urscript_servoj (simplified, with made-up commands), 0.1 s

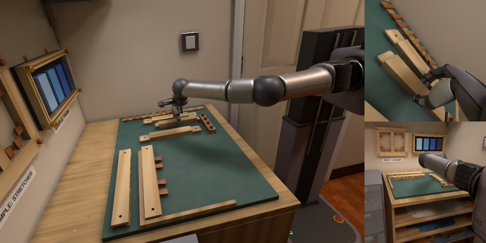R joints 100 72 -93 68 57 -57 49, -176 -657 41, -1 0 -100, -100 -1 1, 25, tips 12 19 104, 20 56 105, 6 57 105, -8 34 52. Torso joints 717. Base. Camera 620 -771 449, -87 15 -46, 21 98 -8
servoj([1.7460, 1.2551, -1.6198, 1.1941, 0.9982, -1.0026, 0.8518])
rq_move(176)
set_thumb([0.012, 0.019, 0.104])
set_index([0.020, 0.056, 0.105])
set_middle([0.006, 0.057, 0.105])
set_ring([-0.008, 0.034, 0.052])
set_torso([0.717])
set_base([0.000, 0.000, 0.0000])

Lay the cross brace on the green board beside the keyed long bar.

servoj([1.7489, 1.1671, -1.7086, 1.2403, 1.0314, -1.0985, 0.8384])
rq_move(222)
set_thumb([0.014, 0.037, 0.099])
set_index([0.019, 0.048, 0.103])
set_middle([0.005, 0.049, 0.103])
set_ring([-0.008, 0.034, 0.051])
set_base([0.000, 0.000, -0.0001])
